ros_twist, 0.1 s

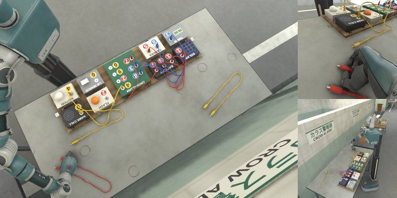R 234 -436 -15, -50 -2 -86, -1 100 -1, 11, tips 18 28 106, 18 66 107, 6 43 74, -10 41 66, -22 39 59. Base. Camera 639 -186 1187, -10 22 -97, 91 42 0

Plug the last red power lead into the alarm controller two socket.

twist: {linear: {x: 0.000, y: 0.000, z: 0.000}, angular: {x: 0.00, y: 0.00, z: 0.00}}
gripper: {position: 0.011}
thumb: {thumb_x: 0.000, thumb_y: 0.000, thumb_z: 0.000}
index: {index_x: 0.000, index_y: 0.000, index_z: 0.000}
middle: {middle_x: 0.000, middle_y: 0.000, middle_z: 0.000}
ring: {ring_x: 0.000, ring_y: 0.000, ring_z: 0.000}
little: {little_x: 0.000, little_y: 0.000, little_z: 0.000}
cmd_vel: {linear: {x: 0.000, y: 0.000}, angular: {z: 0.00}}
